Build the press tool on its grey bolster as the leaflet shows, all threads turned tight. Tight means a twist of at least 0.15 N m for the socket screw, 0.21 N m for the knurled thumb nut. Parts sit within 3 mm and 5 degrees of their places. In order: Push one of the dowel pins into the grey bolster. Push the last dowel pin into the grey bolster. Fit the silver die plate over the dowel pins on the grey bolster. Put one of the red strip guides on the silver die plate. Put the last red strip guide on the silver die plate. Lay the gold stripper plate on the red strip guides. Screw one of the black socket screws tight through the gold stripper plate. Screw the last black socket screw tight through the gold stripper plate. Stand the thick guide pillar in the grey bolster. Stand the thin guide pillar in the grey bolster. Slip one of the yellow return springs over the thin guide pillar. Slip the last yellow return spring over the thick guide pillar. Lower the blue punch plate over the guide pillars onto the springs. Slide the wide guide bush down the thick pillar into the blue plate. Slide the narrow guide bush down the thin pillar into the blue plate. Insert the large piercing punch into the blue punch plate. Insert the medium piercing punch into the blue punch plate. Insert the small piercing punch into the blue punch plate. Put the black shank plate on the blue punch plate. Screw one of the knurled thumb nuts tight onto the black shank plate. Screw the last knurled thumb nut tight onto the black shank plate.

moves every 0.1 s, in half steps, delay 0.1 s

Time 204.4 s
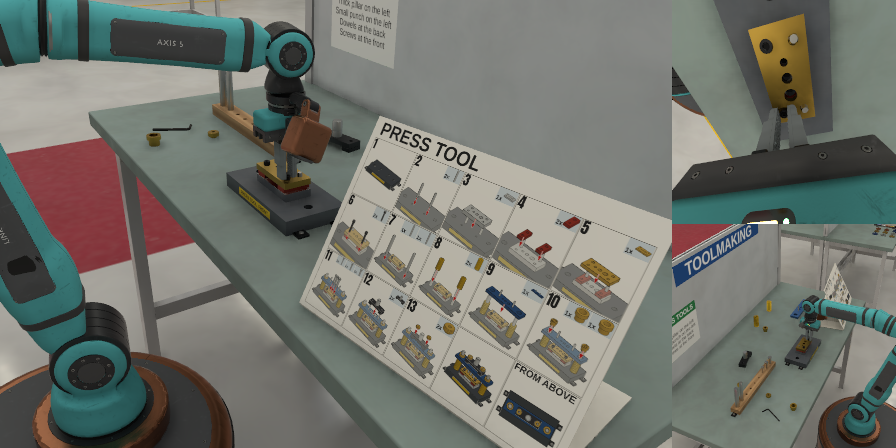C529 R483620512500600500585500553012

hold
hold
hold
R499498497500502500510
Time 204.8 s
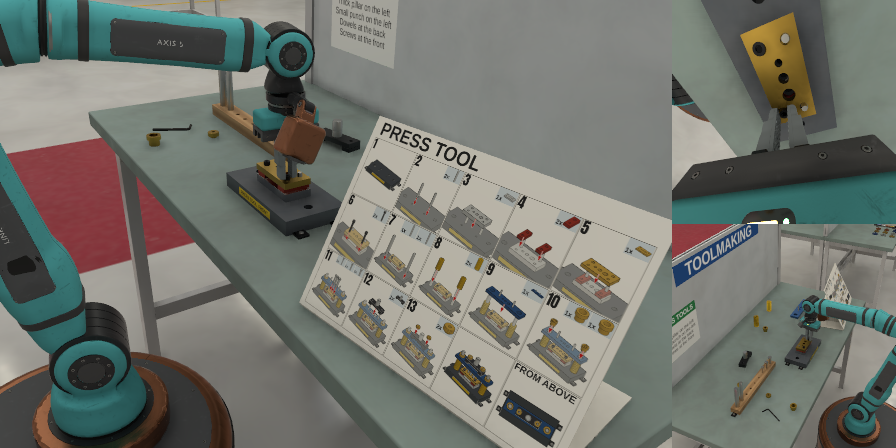C529 R483620512500600500588500547012

R499498497500502500508
hold
R498498499
hold
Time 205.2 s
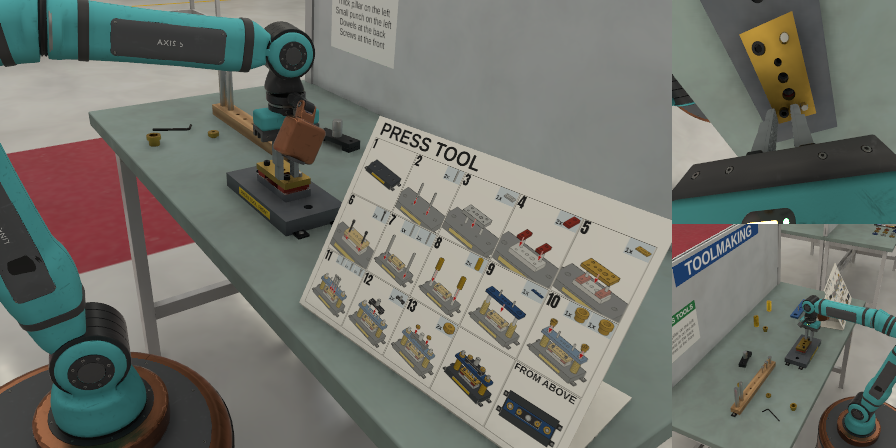C529 R483620512500600500589500546020

hold
R498488499
R498478499
R496466503
R494462511500500500516
R486460531
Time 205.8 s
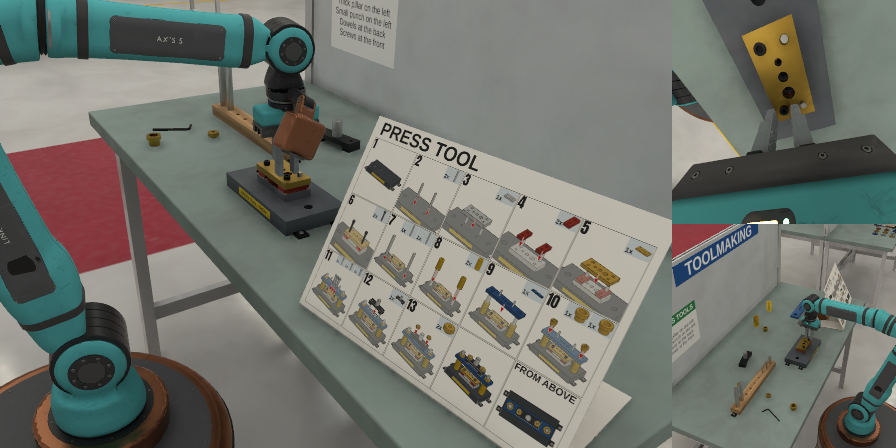C529 R483617512500600500589500546020

R478462556500498500500
R466464588
R454468614502496501500
R446468637502496501500
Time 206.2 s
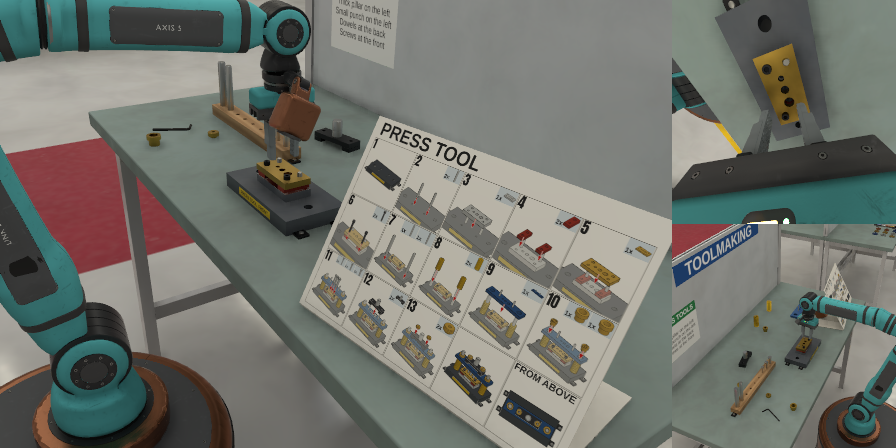C529 R480612519500600499588500547036

R441470650502494501500
R437470659
R436472663502496501500
R434472665502496501500
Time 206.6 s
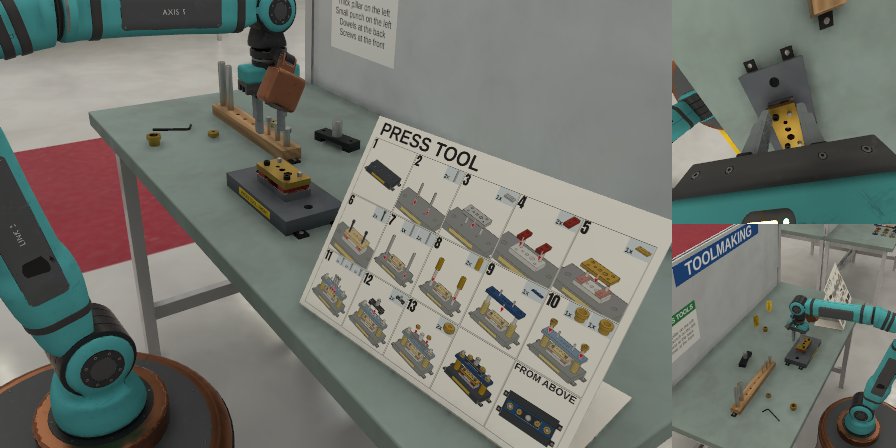C529 R471607542500600499587500549036

R435474665502496501500
R435474665502496501500
R435474666502496501500
R435474665502494501500
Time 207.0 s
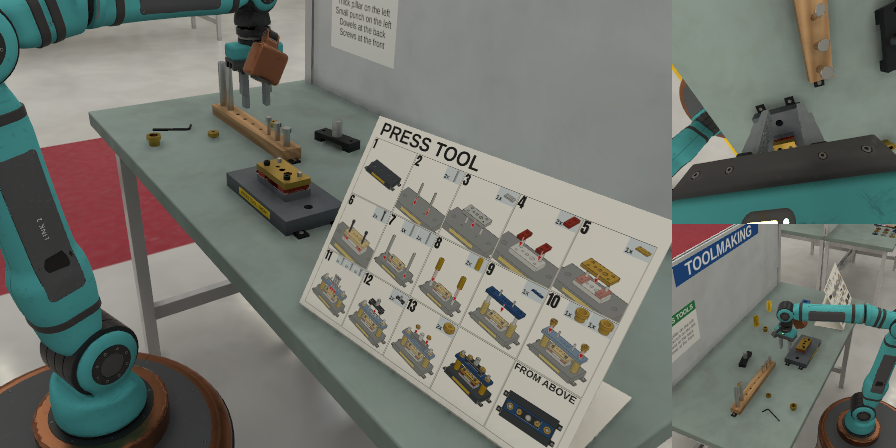C529 R462603568501600499586500551036

R435476663
R435476664503496502500
R436478665503496502500
R437480665502496501500
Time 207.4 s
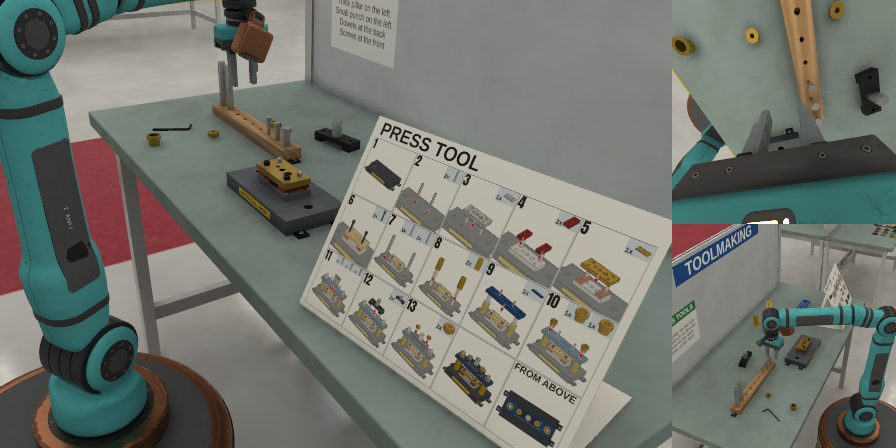C529 R452599594501600499585500553036

R436482665502496501500
R435486664502496501500
R437488664502494501500
R440494654
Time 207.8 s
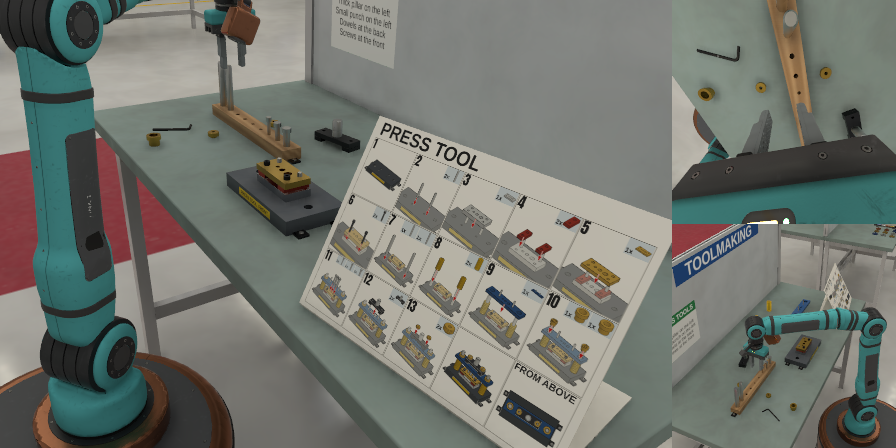C529 R442596621501600499584500554036

R446500641502496501500
R455510614
R465522588502498501500
R480538554
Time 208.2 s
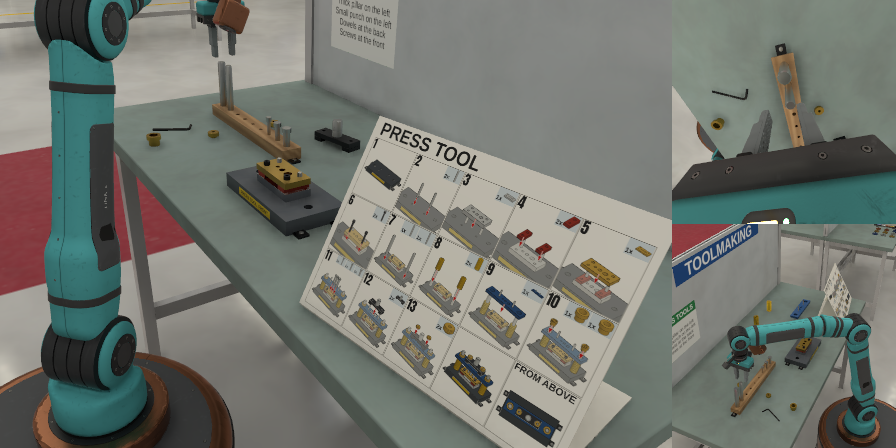C529 R433596644501600499583500556036

R488554528502498501500
R495568511
R498578503
R500582500
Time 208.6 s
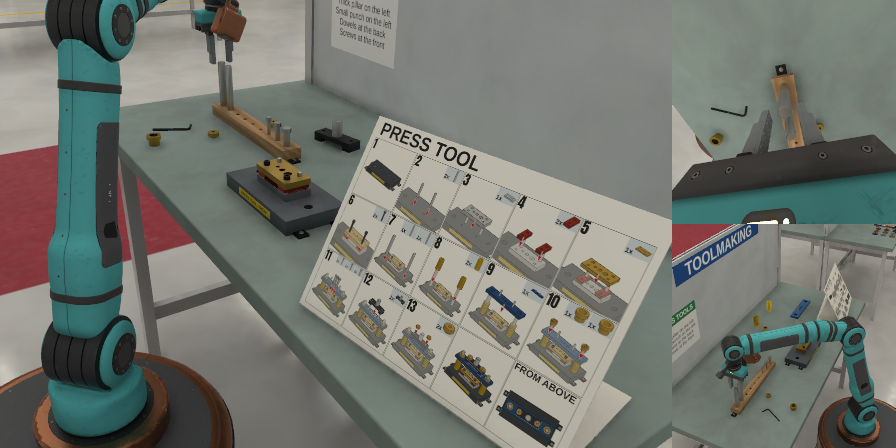C529 R430604651500600500582500557036

R501580498
R502570497
R502556497
R500536497
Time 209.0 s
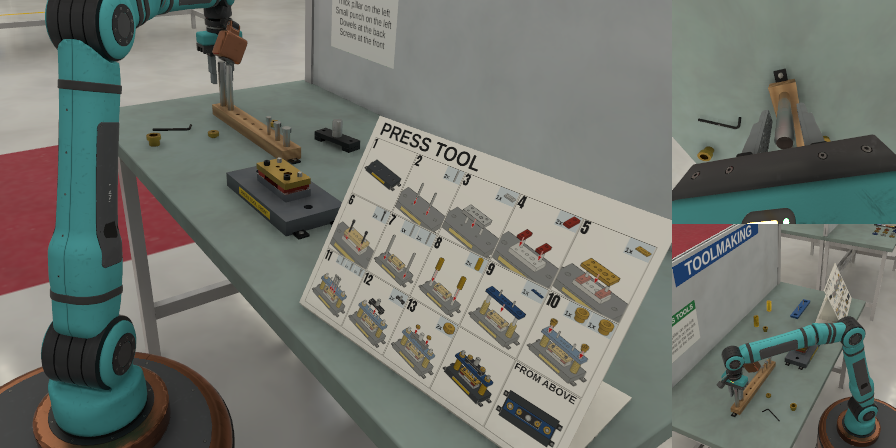C529 R430617652500600500582500557036

R500518497
hold
hold
hold
